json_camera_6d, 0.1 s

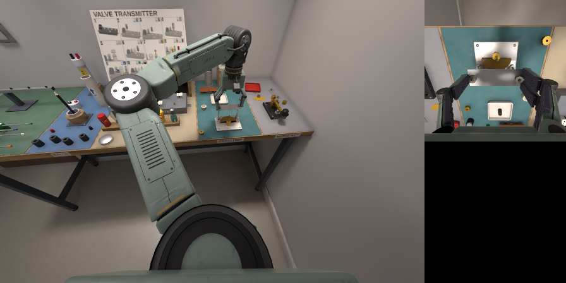R 77 -163 636, 0 63 77, -100 8 -6, 99. Base. Camera 482, 0 -64 -76
{"arm": {"position": [0.077, -0.163, 0.636], "rotation": [0.097, 0.770, -0.631, -0.995, 0.075, -0.061], "gripper": 0.099}, "base": [0.000, 0.000, 0.000]}

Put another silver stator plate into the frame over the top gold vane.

{"arm": {"position": [0.075, -0.157, 0.641], "rotation": [0.098, 0.765, -0.636, -0.995, 0.073, -0.065], "gripper": 0.085}, "base": [0.000, 0.000, 0.000]}
